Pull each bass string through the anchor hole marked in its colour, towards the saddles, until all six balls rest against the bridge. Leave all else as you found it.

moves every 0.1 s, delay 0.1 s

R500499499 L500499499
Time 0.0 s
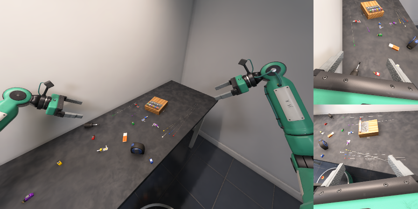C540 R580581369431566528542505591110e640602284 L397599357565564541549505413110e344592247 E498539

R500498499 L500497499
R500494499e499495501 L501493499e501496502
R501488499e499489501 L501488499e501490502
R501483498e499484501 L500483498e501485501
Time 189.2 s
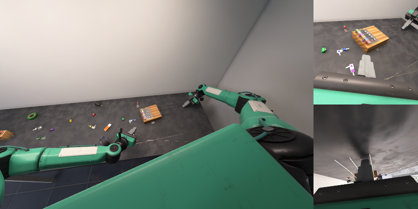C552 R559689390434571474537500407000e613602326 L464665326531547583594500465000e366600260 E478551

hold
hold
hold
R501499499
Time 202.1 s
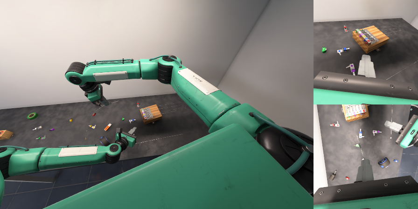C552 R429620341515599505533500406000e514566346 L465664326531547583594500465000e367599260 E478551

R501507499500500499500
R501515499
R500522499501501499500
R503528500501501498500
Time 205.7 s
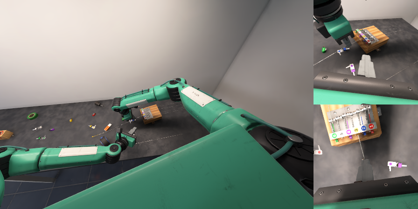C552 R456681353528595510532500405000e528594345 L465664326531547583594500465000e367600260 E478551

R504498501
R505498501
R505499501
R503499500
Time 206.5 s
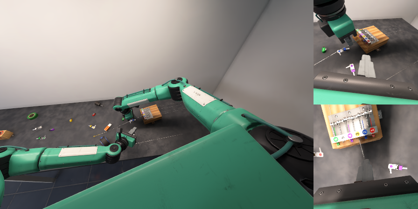C552 R458681354528595510532500405000e530594345 L465664326531547583594500465000e367600260 E478551

R506498501499500501500
R509497503499500502500
R512497504499500503500
R513496504499500504500
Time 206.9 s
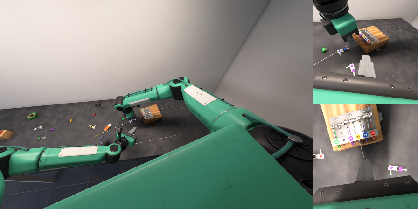C552 R461680355526596509532500405000e535594347 L465664326531547583594500465000e367599260 E478551

R513496504498501504500
R512497504498501503500
R512497504499500503500
R510497503499500503500e512497503
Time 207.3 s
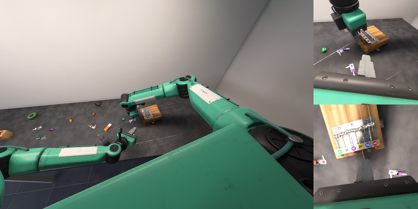C552 R466679357521597506531499405000e543593349 L465664326531547583594500465000e366600260 E478551

R507498502e507496502
R504499500
R502499499500500500510
hold
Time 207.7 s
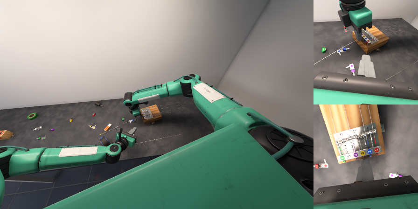C552 R468679358519598505531499405000e545592350 L464665326531547583594500465000e366600260 E478551

hold
hold
R501499499500500501500
R500496499499499503500
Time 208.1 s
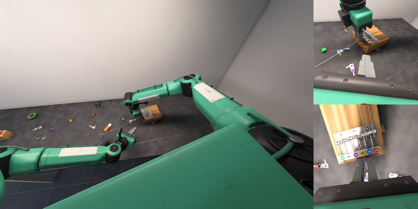C552 R468678358519598505531499405010e546592350 L465665326531547583594500465000e366600260 E478551

R500492499498497505500
R502488500497496509500
R504487501496496514500
R507489502495498516500
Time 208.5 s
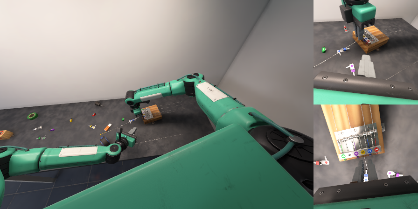C552 R469675358508600503535500406010e555591351 L465665326531547583594500465000e367600260 E478551

R510493502494499516500
R511494503493500516500
R511494504493500517500
R511496503494500517500
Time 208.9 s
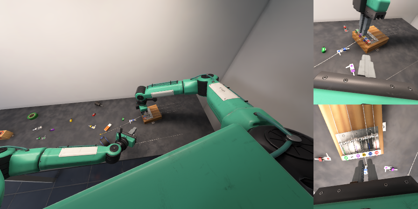C552 R472671360483598493536500407010e572593349 L464665326531547583594500465000e366600260 E478551

R511499502494500516500
R509503503493500516500
R509506504493500516500e523511489
R507507503495500513500
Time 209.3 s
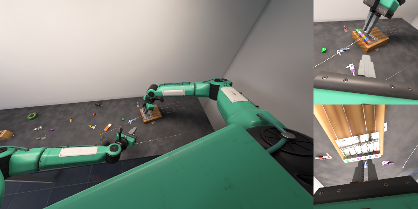C552 R476672362460590484537499407010e586597344 L464665326531547583594500465000e366600260 E478551

R506507502497500509500
R503508500499500505500
R501508499500500502500
R500507498
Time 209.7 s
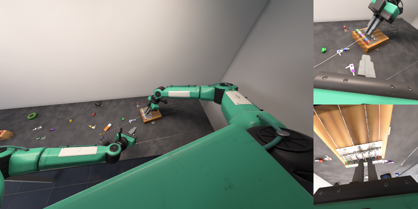C552 R478675363450584480537500407010e589600341 L464664326531547583594500465000e366599260 E478551

R500504499
R500501499500500500500
hold
hold
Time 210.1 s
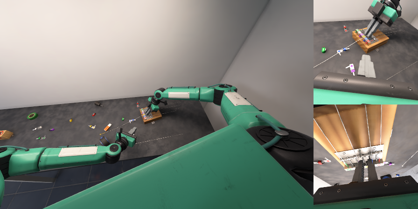C552 R479677363449584480537500407010e589601341 L464664326531547583594500465000e366599260 E478551

hold
hold
R499499499
hold
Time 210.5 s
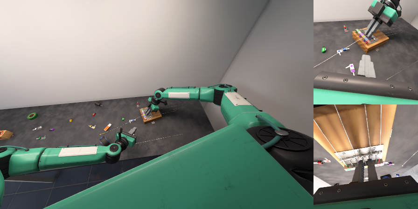C552 R479677363449584480537500407010e589601341 L464664326531547583594500465000e366599260 E478551

hold
hold
R500499498500500500490
hold
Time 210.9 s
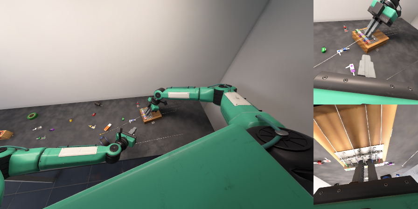C552 R478677363449584480537500407010e588601341 L464664326531547583594500465000e366599260 E478551

R500499499
hold
hold
R501497499
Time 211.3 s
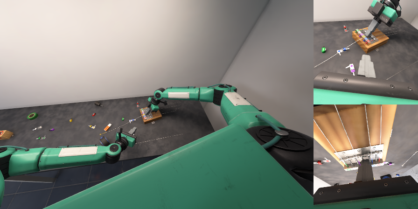C552 R478677363449584480537500407000e588601341 L464664326531547583594500465000e366599260 E478551

R505496501
R510495503
R517495505
R523496508500500501500
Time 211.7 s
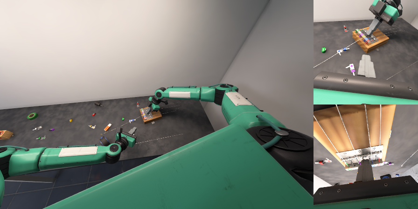C552 R481676364449584480537500407000e592600340 L464664326531547583594500465000e366599260 E478551

R530498511499500503500
R536500513498500504500e521497491
R539501514498500504500e522496490
R538500513498500504500
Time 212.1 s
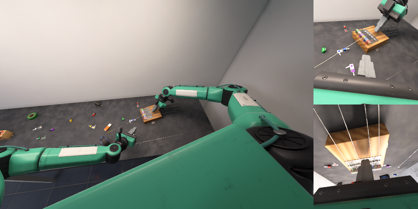C552 R495676370446581479537500407000e602598336 L464664326531547583594500465000e366600260 E478551

R537503512498500504500
R538504514499500504500
R538507513499500503500
R537508513499500503500
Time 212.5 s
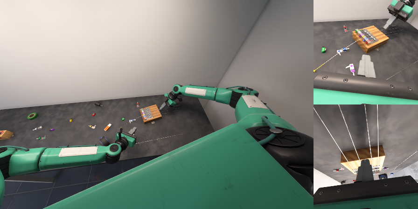C552 R512677377441577477537500407000e610599331 L464664326531547583594500465000e366600260 E478551

R536508513499500503500e506501495
R538508513499500503500e504501497
R537508513499500503500
R537509513499500502500
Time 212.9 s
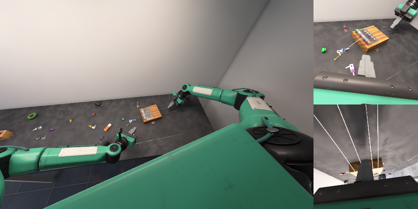C552 R529682383437574475537500407000e613600328 L464665326531547583594500465000e366600260 E478551

R536508513499500502500
R535507512499500503500
R532507511
R527505509500500501500
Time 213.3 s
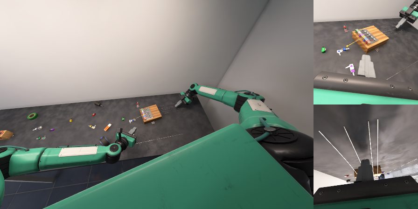C552 R545686389434571474537500407000e612602327 L464665326531547583594500465000e366600260 E478551

R522504507e493500505
R521504507e491501506
R517502506
R511501503
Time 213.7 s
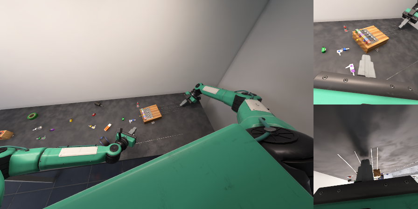C552 R555688393434570474537500407000e609603328 L464665326531547583594500465000e366600260 E478551

R505500501
hold
hold
hold
